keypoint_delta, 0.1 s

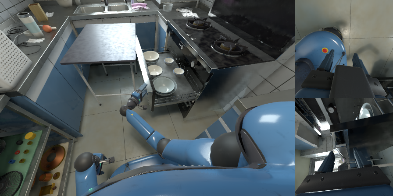R -15 584 529, 54 0 84, 0 100 0, 59. L -265 751 62, 0 100 2, 0 -2 100, 60. Base. Head -15 53. Camera 821, 0 80 60, 100 0 0

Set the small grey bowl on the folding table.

R501500501501497499501506499 L501500500499499500499499500 B500500499
